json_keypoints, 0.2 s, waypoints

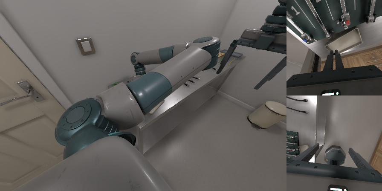R 628 112 293, 0 0 -100, 0 -100 0, 128. L 381 410 65, -13 -52 -84, 97 -25 0, 8. Camera 105 69 517, 43 59 -69, 81 -59 0
{"right": {"points": [628.4, 111.8, 413.5, 628.3, 185.6, 293.4, 628.0, 37.6, 293.6]}, "left": {"points": [397.1, 473.1, 166.2, 395.1, 406.7, 65.3, 367.7, 413.7, 65.2]}}

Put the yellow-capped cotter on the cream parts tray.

{"right": {"points": [627.9, 111.7, 413.9, 627.9, 185.7, 293.9, 627.6, 37.7, 294.0]}, "left": {"points": [397.9, 462.6, 156.1, 391.2, 393.5, 57.7, 371.6, 398.5, 57.6]}}
